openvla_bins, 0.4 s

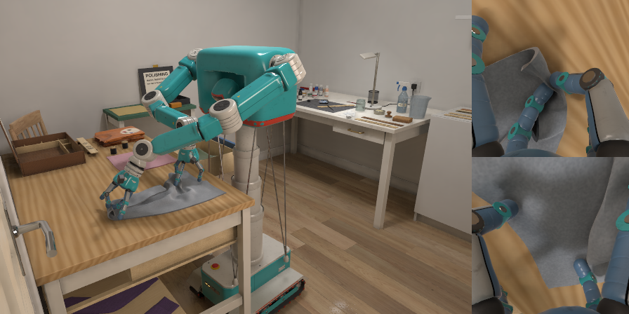R -189 80 1412, -3 93 37, -90 -18 40, 81, tips 0 -47 121, 91 0 113, 0 47 122, -93 0 111. L -409 162 1150, -52 85 -7, -58 -41 -71, 0, tips 0 8 120, 75 0 121, 0 -5 118, -76 0 122. Base. Camera 1383, -2 -94 -35

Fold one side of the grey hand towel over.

109 124 137 128 128 128 255 128 113 125 128 128 128 128 132 132 128 128 128 128 128 128 128 128 128 0 128 128 128 128 128 128 128 128 128 128 128 128 128 128 128
